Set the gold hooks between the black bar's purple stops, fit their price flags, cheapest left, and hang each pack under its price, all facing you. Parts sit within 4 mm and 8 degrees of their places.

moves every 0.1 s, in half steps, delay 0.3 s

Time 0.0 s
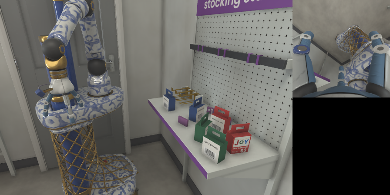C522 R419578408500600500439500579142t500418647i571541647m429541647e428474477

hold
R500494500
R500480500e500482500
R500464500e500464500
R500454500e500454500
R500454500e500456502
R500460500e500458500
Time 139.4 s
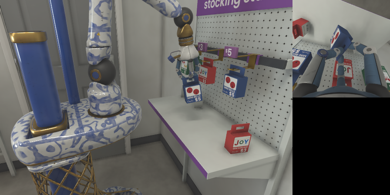C522 R549552440519598507493494600020t500499643i523514646m477512646e465456424

R524462434521574499500
R528462435523574499500
R536462437523572499500
R543462440522568501500
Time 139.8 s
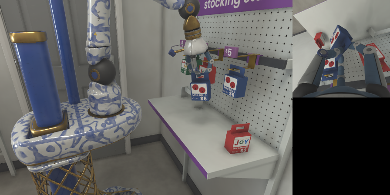C522 R555543424525596509552479583020t500499643i523514646m476512646e463455423

R544468453518554500500
R539478468512538501500
R525488483504520499500
hold
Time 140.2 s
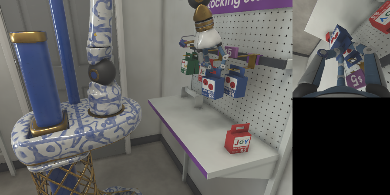C522 R564535411530595511585469542020t500499643i523514646m476512646e466456420

R500498502500500500500
R500498502500500500500
hold
hold
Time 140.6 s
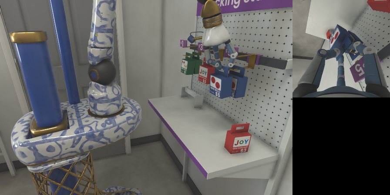C522 R568533408531595510590467530020t500499643i523514646m476512646e470457418

R505498503499500506500
R513498505498500510500
R527498508
R532498512
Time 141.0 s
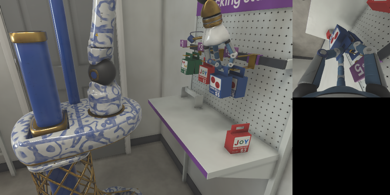C522 R568533408531595510590468530020t500499643i523514646m476512646e470457418

R536498513
R536498511
R535502510500500500500
R530506511e528510486
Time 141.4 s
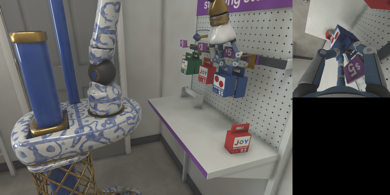C522 R573532411527596509591472530020t500499643i523514646m476512646e476458416

R527504508
R523500506501500496500
R522498509
R520496509
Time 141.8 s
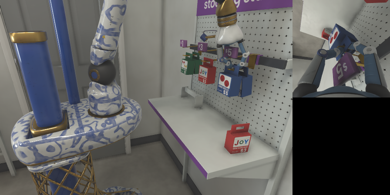C522 R580533413526596509591472530020t500499643i523514646m476512646e483460414

R514498503
R504500499
R498502501t500502499i500499501m501502501
R496504501500500502500
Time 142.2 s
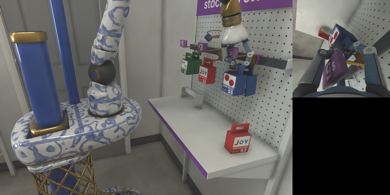C522 R585533414527596510591471530020t500499643i523514646m476512646e487461413

Rm502502501
Rt500503499i499497500m502500500
Ri499497499m502497499
Ri499496498m500495498
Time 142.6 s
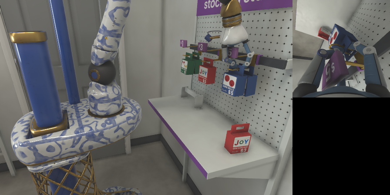C522 R585534414527596510591472530021t500499643i523514647m477515647e487462413

hold
hold
Rt500498500i501501500m498500500
Rt500494501i508505501m492505501
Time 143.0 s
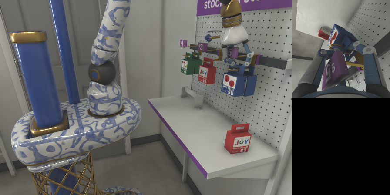C522 R585534414527596510591472530020t500499643i523513647m477515647e487462413

Rt500491503i510506502m490506502
Ri510505502m490506502
Rt500500501i509505501m490505501
Rt500505499i508504500m492504500
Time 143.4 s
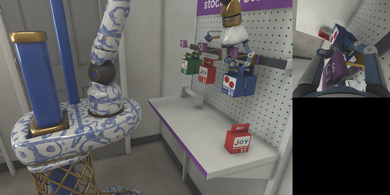C522 R585534414527596510591472530029t500495644i527516647m473517647e487462413

Rt500507498i507504499m493503499
Rt500505499i507504499m493504499
Ri507504499m493504499
Ri507504499m493504499
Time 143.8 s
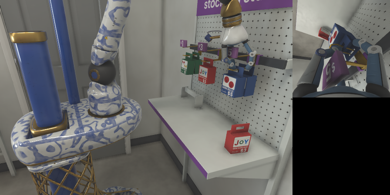C522 R585534414527596510591472530046t500494645i538522649m462523649e487462413

Ri506504499m494503499
hold
hold
R492494498
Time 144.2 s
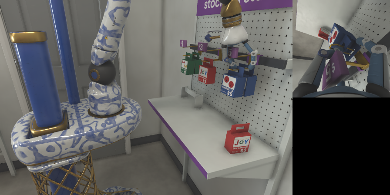C522 R585534414527596510591472530055t500498644i545526647m454527647e487462413

R485488494500500502500
R476488490
R468492488
R456494485
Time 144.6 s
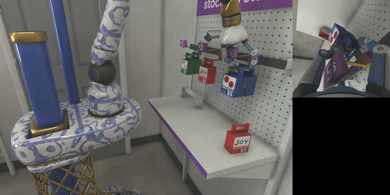C522 R584533414527596510591472530060t500498644i548528647m452528647e487461413

R448496484
R443498480
R447500481
R466502488
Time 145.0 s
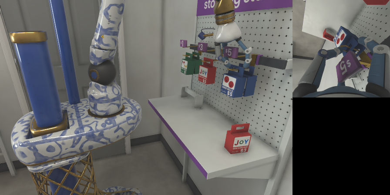C522 R576531411526596509591472530060t500498644i548528647m451528647e481459415

hold
R500500500
hold
hold
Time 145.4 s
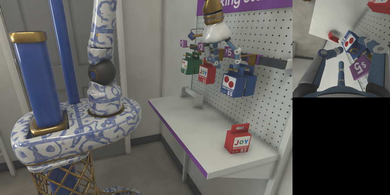C522 R567531408526596509591472530060t500498644i548528647m451528647e472457417

hold
R498516489498484500500t500475502i496497500m504497500
R497536477498466500500t500473502i491494500m509494500
R500558465498446500500i490494500m510494500
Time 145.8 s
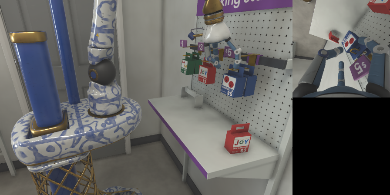C522 R567531408526596509591472530060t500498644i548528647m451528647e472457417

R508576459496432499500t500491500i490494500m510494500
R520584458496424499500i489494500m511494500
R530584462496420499500i489494500m511494500
R547584466498418501500i490494500m511494500
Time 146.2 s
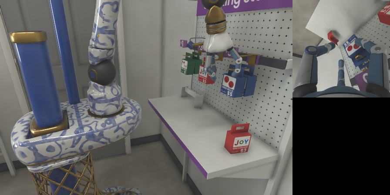C522 R567540403523596515578473556064t500472646i540523647m460523647e475458414

R561584469500420502500t500504499i496498499m504498499
R568586475503422503500t500500501i498499500m502499500
R566586481506426501500t500501500i497498499m503498499
R554572488506442499500t500506498i490494497m510494497
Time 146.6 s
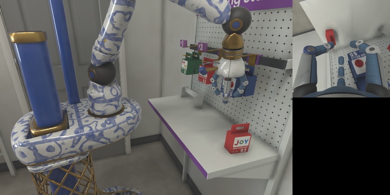C522 R575558396511597524535474590046t500471646i528516647m472516647e492466402

R536556496504462499500t500499500i498499500m502499500
R516530500502480499500
hold
hold
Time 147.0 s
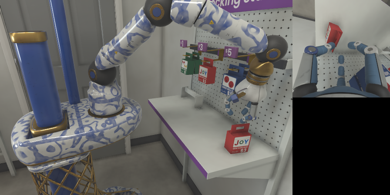C522 R586574392497595530493470595039t500474646i524514646m476514646e512486390

hold
hold
hold
R500498500
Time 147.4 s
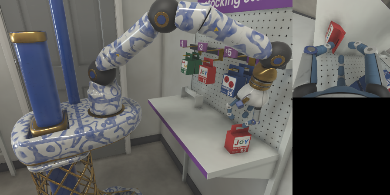C522 R588577392495595531484469594041t500471647i525514646m475514646e516490389

R502498500
hold
hold
hold
R501514496500498500500
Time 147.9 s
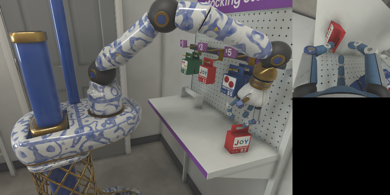C522 R588577392495595531484469594041t500471647i525514646m475514646e516490389

R504528493502494500500
R506532493
R503528495
R499516496
R499506498
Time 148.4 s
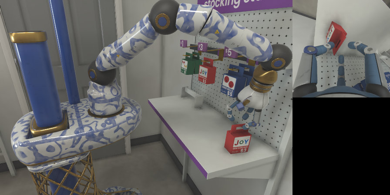C522 R588580392494595531483469593041t500471647i525514646m475514646e517492388

hold
hold
Rt500507501i498499500m502499500
hold
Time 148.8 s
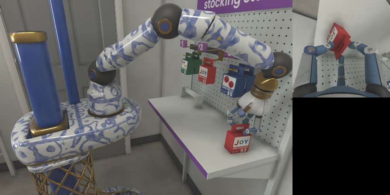C522 R589584391494595531482468593041t500471647i525514646m475514646e518495387

Rt500507501
Rt500510499
Rt500511498
Rt500511497
Rt500511496
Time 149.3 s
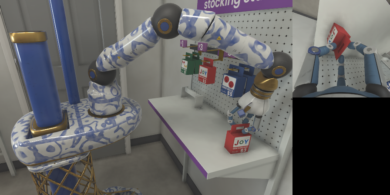C522 R589584391494595531482468593035t500478648i523513646m477513646e518494387

Rt500511496
Rt500510496
Rt500506498
Rt500507498
